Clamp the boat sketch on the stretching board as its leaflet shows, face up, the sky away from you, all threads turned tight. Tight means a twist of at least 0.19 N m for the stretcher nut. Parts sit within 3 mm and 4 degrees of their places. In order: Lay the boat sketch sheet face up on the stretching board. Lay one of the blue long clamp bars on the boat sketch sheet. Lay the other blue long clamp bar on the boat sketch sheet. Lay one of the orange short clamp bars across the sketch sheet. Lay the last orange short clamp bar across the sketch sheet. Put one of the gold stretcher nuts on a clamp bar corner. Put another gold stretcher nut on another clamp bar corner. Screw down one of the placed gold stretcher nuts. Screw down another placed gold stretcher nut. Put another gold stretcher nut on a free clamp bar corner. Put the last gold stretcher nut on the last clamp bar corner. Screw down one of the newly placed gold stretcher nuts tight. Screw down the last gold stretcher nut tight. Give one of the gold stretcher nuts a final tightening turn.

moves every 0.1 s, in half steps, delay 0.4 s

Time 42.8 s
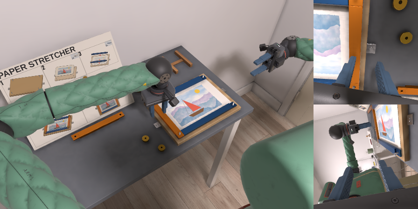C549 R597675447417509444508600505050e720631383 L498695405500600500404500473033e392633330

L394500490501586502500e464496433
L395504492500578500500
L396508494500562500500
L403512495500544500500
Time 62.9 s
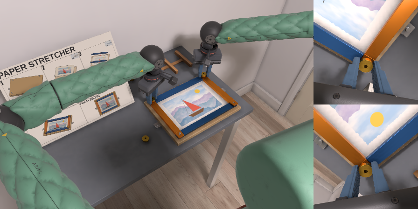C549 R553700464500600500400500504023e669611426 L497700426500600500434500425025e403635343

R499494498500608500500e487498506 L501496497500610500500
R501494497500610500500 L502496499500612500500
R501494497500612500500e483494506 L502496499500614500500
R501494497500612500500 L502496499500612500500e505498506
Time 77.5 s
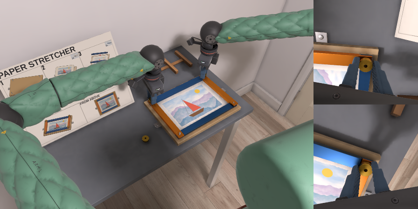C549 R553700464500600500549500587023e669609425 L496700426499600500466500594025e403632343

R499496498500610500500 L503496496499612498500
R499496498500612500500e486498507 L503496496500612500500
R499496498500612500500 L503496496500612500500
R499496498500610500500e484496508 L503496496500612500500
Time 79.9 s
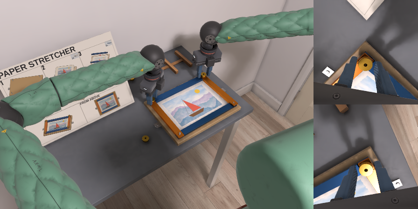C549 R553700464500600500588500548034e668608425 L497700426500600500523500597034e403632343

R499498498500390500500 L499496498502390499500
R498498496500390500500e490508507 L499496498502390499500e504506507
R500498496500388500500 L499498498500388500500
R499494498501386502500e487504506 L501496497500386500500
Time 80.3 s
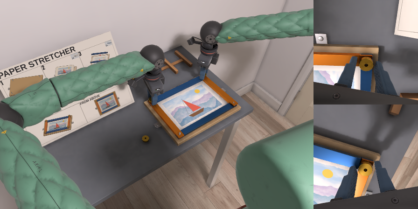C549 R553700464500600500533500594034e669609425 L497700426500600500452500588034e403632343

R501496497500386500500 L501498497500388500500
R499496498500388500500 L499496498500390500500
R498498496500388500500e490512507 L498498496500388500500
R499496498500388500500 L498498496500388500500
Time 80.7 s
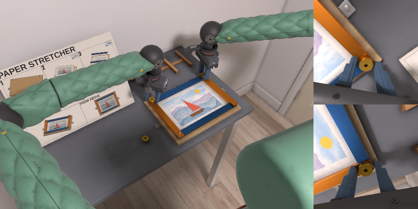C549 R553700464500600500453500588034e669610426 L497700426500600500403500525034e403632343

R499496498500388500500e486504507 L499498498500388500500
R501498497500388500500 L501498497500388500500e509508509
R498496496502388499500 L501496497500390500500
R500496496502390499466 L499496498500392500466
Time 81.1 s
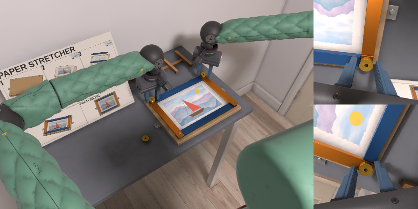C549 R553700464500600500401500514034e670612426 L497700426500600500423500437034e403634342

R500496496500420500500 L498498496500420500500
R499496498500464500500 L498498496500464500500
hold
R499496498500502500500 L498496496500502500500
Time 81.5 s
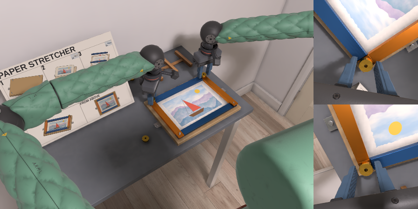C549 R553700464500600500423500436034e670612426 L497700426500600500494500400034e403635343

R499496498500534500500e487500506 L499496498500534500500
R499496498500578500500 L499496498500578500500
R499496498500606500500e487498506 L501496497500604500500
R499496498500612500500 L499496498500610500500
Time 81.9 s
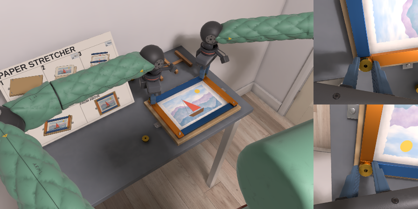C549 R553700464500600500442500418024e670613426 L497700426500600500520500402024e403636342

R499496498500612500500e486496507 L499496498500610500500e504496509
R499496498500614500500 L499496498500612500500
R499496498500612500500e489500505 L499496498502610499500
R499496498500614500500 L499496498502610499500
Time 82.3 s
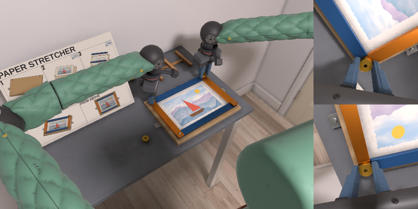C549 R553700464500600500407500463024e670612426 L497700426500600500463500407024e403635343

R499496498500614500500e489498505 L501496497502612499500
R499496498500614500500 L501496497502614499500
R499496498502614499500e489496505 L502496499500612500500
R499496498502614499500 L502496499500610500500
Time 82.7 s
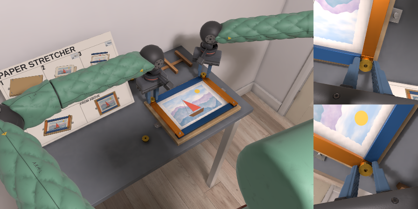C549 R553700464500600500410500543025e669611426 L497700426500600500407500463023e403634343

R499496498500612500500e487498506 L502496499502610499500e505498506
R499496498501614502500 L502496499502614499500
R499496498503614501500e489500505 L501496497502614499500
R501496497500616500500e483494506 L501496497500614500500
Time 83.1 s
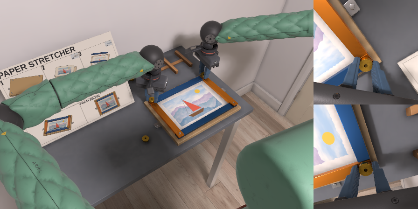C549 R553700464500600500472500596025e669610426 L497700426500600499410500543023e403633343

R501496497500614500500 L501496497500612500500
R501496497500614500500 L501496497499614498500
R501496497500614500500e486500507 L501496497499614498500
R499496498500616500500 L501496497500616500500
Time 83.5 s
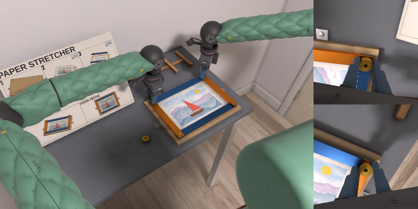C549 R553700464500600500552500585025e669608425 L497700426500600500471500596023e403631343

R499496498500614500500e479494508 L501496497500616500500
R501498497500614500500 L501496497500616500500
R499498498500616500500 L499496498500614500500e504496504
R499496498500614500500 L500496500500612500500
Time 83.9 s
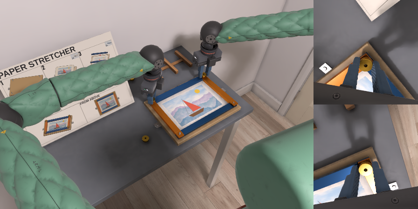C549 R553700464499600500598501519024e669608425 L497700426500600500550500587024e403631343

R499496498500580500500 L502496499500580500500
R498496496500536500500 L501496497502536499500
L501496497502510499500
hold
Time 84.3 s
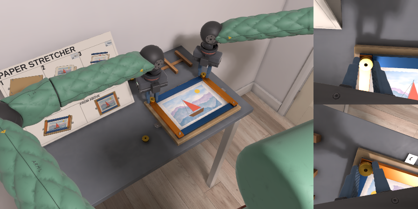C549 R553700464500600500580501440024e668606425 L497700426500600500598500521025e403630343

R498496496500500500513 L501496497500502500513
hold
hold
hold
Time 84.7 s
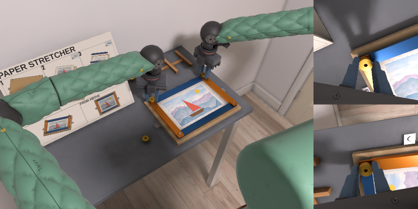C549 R553700464500600500563500422025e668606425 L497700426500600500600500496025e403630343

hold
R496484497 L501488497
R492466497e485490505 L500476496
R466452499e460478513 L502468481
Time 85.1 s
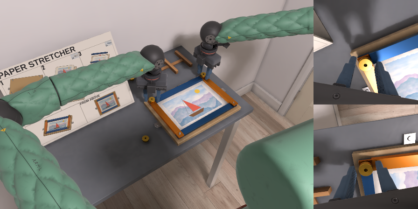C549 R553700464500600500563500422038e668606425 L497700426500600500600500495038e403630343

R433450500500500500506e432476525 L502468459500500500506
R400462501e400482537 L492480430500504500500
R383480503500498500500e379488540 L479494408499508498500
R378504503500496500500 L474504394499518498500
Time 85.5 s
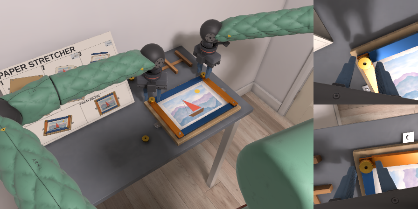C549 R551696464500600500562500422038e666603426 L497697426500600500600500495038e402628342

R376520502500494500500 L481504386500532500500
R379520500 L489508394500532500500
R378512498501496502500e367516524 L494512407500524500500e472508453
R374504498503496501500e363514517 L496514428498514501500
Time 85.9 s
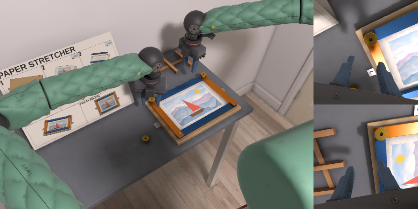C549 R529690465500600500563500423044e644599433 L494694410500600500600500490044e393627332

R372502495e362518511 L495510449
R379506496501498502500e369524505 L496508470
R391510496501498502500
R418512496
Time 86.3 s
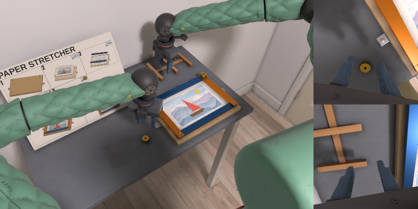C549 R503694466500600499566499425044e618601438 L492696389500600501596500470044e386627321

R447512497
R474508497
R493500499
hold
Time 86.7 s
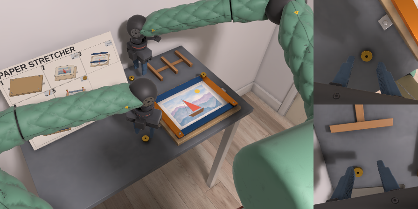C549 R480696465500600500567500426044e599603438 L491698384500600500595500470044e385628319

hold
hold
hold
hold
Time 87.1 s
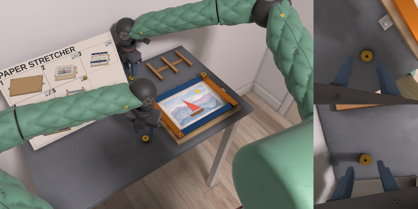C549 R472698465500600500567500426044e591605438 L491698384500600500595500470044e385628319

R504498500 L504498498
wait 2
L502498499
hold
R502502499 L502502499
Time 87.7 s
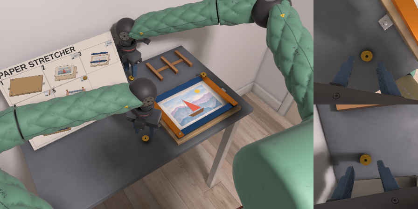C549 R473698465500600500567500426044e592605438 L491698384500600500595500470044e385628320

R502516499 L502516499
R502528499500498500500 L503530501
R499532498 L503532501
R501530497 L504528498
R501524497500500500500 L504524498
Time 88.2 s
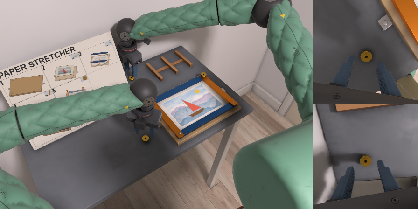C549 R473700465500600500567500426044e592606438 L491700384500600500595500470044e385629320

R502516499 L504520498
R502508499
hold
R502498499500500500460 L502498499500502500460
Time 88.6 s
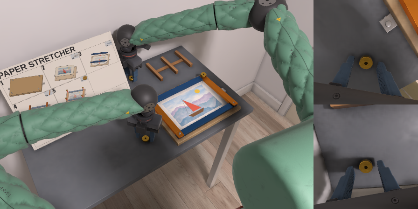C549 R473707465500600500568500426044e590610439 L492707385500600500595500470044e386634320

R502498499500500500460 L501498497500502500460
R501498497500500500460 L501498497500500500460
R501496497500500500460 L502496499500498500473
hold
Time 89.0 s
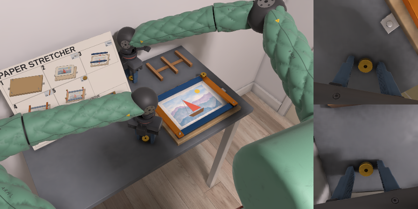C549 R473708465500600500568500426044e590610439 L492708385500600500595500470044e386634321

hold
hold
hold
R504476500 L501478497
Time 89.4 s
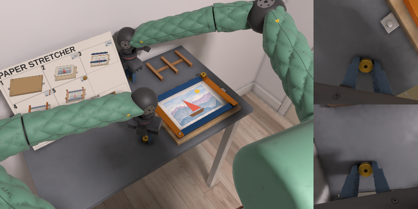C549 R473708465500600500568500426025e590611439 L492708385500600500595500470025e386635320

R510454502500496500500 L502460499500498500500
R528444502500474500500 L506456499500480500500
R547448499500448500500 L513462498500456500500
R566460494500420500500e558496504 L519470497500430500500e509492513
R578470486500400500500e572502504 L524476499500408500500e511494517
R580480480498394501500e573510504 L527480500500400500500
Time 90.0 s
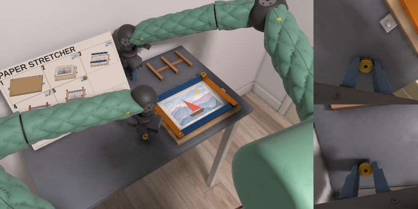C549 R473704465500600500568500427025e592608439 L492704385500600500595500470025e385633320

R580484478500390500500e572512502 L526482498500394500500
R578490477500392500500e567514500 L523486497500394500500
R577492475499390498500 L525488496500392500500
R579494474499388498500 L526488498500392500500
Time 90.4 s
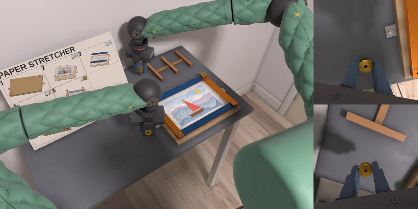C549 R488695464500600500599500484025e611605439 L496698384500600500596500528025e388629324

R577494475500392500500 L524488499500394500500
R577494475500390500500e567516491 L523488497502394499500e513506518
R576494473499388498500e564510488 L523490497502392499500e513504518
R574494470499392498500e563514487 L521488498500394500500e513504518
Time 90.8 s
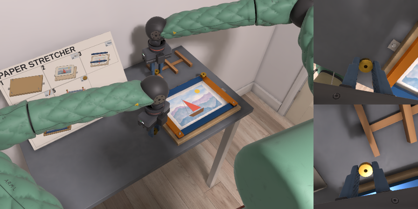C549 R505694459500600500579500561025e629607438 L501695384500600500547500588025e390630328

R574496470498392501500e570516483 L521490498500394500500e514508520
R579494470498388501500 L522488500500392500500e515506521
R578494468499390498500 L522488500500394500500e514506520
R577494466501390497500 L522488500500392500500e514506520
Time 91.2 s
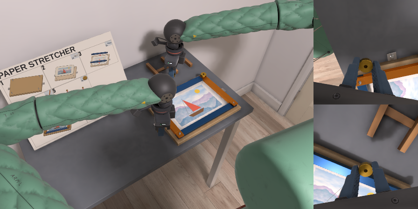C549 R522693454500600501510499599025e646608434 L506693384500600500471500596025e393630332

R576492464500388500500 L522488500500392500500e515506521
R576492464500390500500 L522488500500394500500e514504520
R580494462499390498500 L521488501500392500500e514504520
R579494461499390498500 L521490501500392500500
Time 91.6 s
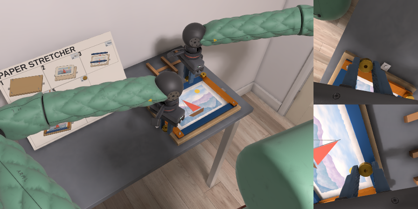C549 R538693447500600500434500575025e663611428 L511691385500600500411500546025e397630336

R576496460499394498500 L521492501500398500500
R575496458500392500500 L521494503502396499500e517504521
R574498456500394500500 L521498503502396499500e517504521
R572500457500394500500 L521502501500396500500e516508519
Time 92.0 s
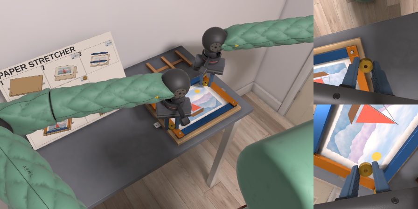C549 R553692441500600500401500513025e676613422 L515689385500600500403500477025e399630339

R561506461499406498500 L516514501500406500500e515514517
R544510467499426498500e535512471 L513522503500424500500e513522513
R524520477499450498500 L507534501500450500500
R504524487500478500500 L504536498500478500500
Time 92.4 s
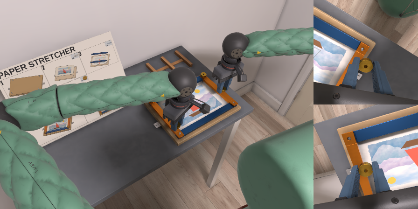C549 R569692432499600500421500439025e693618411 L520689386500600501445501417025e402630342

R498520492500494500500 L501526497
R497506495
hold
L500496496
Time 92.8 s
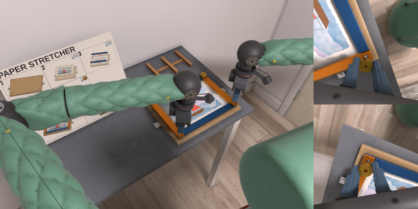C549 R580695426500600500466500406025e702621403 L523694387500600500498500400025e405633345

hold
hold
L497498499
R496496496 L496498497
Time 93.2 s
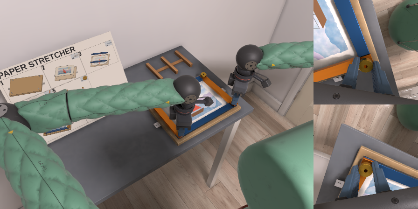C549 R579698425500600499468499405025e702622404 L524697387500600500501500400025e405635345

R496496496
hold
hold
R498498496502500499500
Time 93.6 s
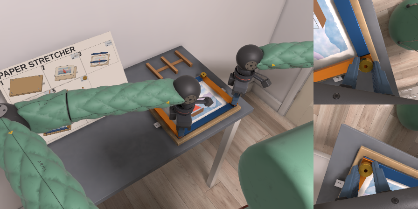C549 R579698425500600499468499405025e702622404 L523698387500600500501500400025e405636345

R498502496 L499500498
R500504496 L498504496
R501506497 L498506496
R499504498 L501506497
R499504498 L501506497
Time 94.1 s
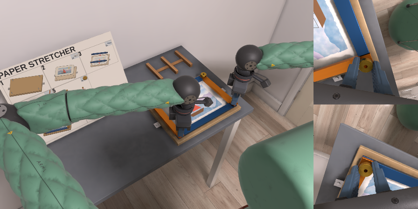C549 R579698424500600500468500405025e701622404 L523698387500600500501500400025e405636345

R499504498
hold
hold
L499498498500498500500
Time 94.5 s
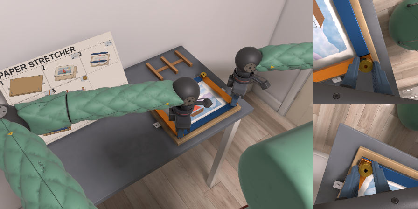C549 R579699424500600500468500405025e701622404 L523699387500600500501500400025e405637345

R498502496
hold
hold
R496502496
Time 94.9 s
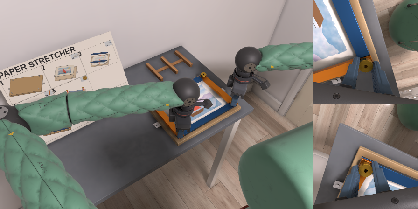C549 R579699424500600500468500405025e701622404 L523700387500600500501500400025e405637345

hold
hold
R497502495
hold
R499502494
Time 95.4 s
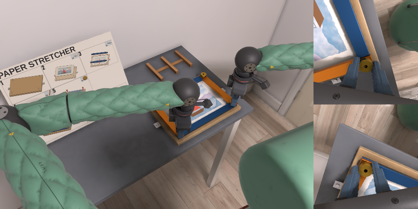C549 R579699424501600500468500405025e701622405 L523700387500600500502500400025e405637345

R502502495
hold
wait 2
R499502498
R497502499
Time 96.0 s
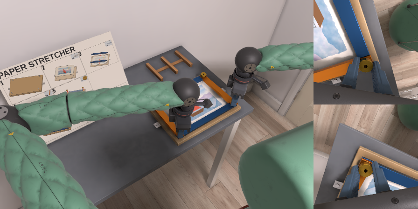C549 R579699424500600500468500405025e702622404 L523700387500600500502500400025e405637345

hold
R496502502
hold
hold
R498502501
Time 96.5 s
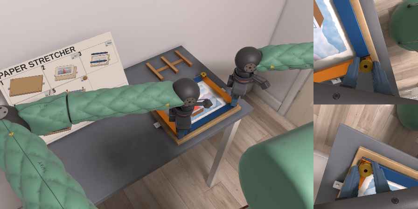C549 R579699424500600500468500405025e701622404 L523700387500600500502500400025e405637345

R500502500
R503502501
hold
R502502499
hold
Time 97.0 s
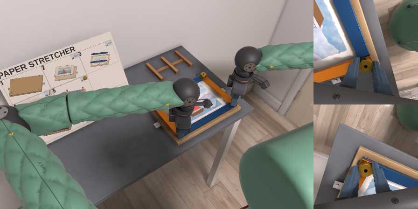C549 R579699424500600499468500405025e701622405 L523700387500600500502500400025e405637345

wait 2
R499502498
R497502499
R496502500
R495502498
R493502499
